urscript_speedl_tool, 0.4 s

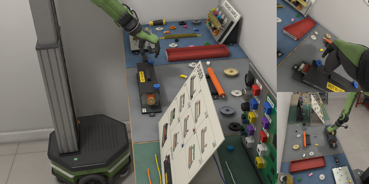R 12 721 1447, 1 100 0, 100 -1 7, 22, tips 15 21 124, 15 72 125, 6 44 74, -10 40 66. Base. Camera 843, -3 53 85, 100 6 0

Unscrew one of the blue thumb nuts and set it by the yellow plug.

speedl(in_tool([-0.002, 0.000, 0.004, 0.01, 0.03, 0.00]), a=5)
rq_move(197)
set_thumb([0.000, 0.000, 0.000])
set_index([0.000, 0.000, 0.000])
set_middle([0.000, 0.000, 0.000])
set_ring([0.000, 0.000, 0.000])
set_base([0.000, 0.000, 0.000])
